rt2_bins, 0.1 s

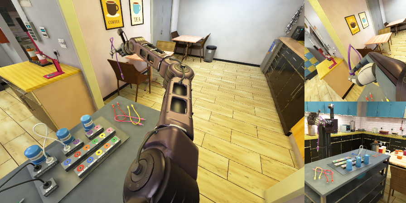R 420 -732 495, 90 8 -42, 9 -100 0, 3, tips 13 29 105, 14 50 106, 6 38 52, -8 36 47, -19 35 43. Base. Head -78 37. Camera 65 -97 687, 16 -78 -61, -98 -20 0

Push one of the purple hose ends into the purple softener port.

0 129 128 128 128 128 128 253 128 128 128 128 128 128 128 128 128 128 128 128 128 128 128 135 149 128 128 128
